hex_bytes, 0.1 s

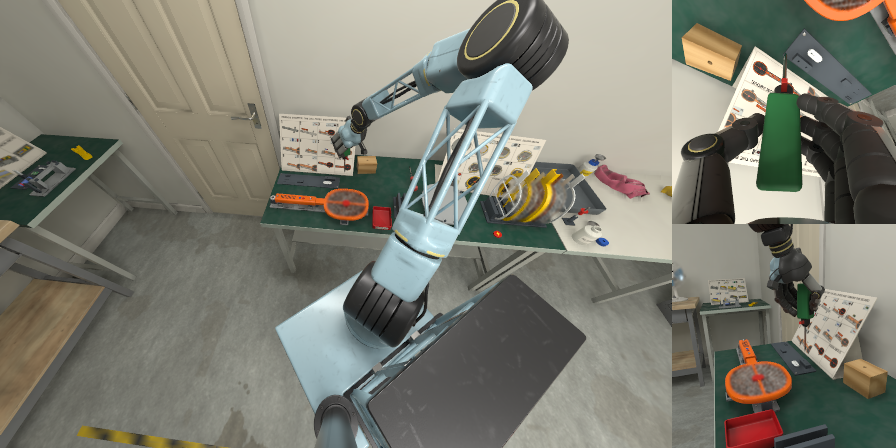R 42 656 893, -23 86 46, -88 2 -48, 36, tips 0 -33 175, 30 24 178, 0 26 178, -30 22 178. Camera 912, 0 82 57, 100 0 0

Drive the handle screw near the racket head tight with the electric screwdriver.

82D9287EB7927FC752DD2800800800800800800800800800800800800
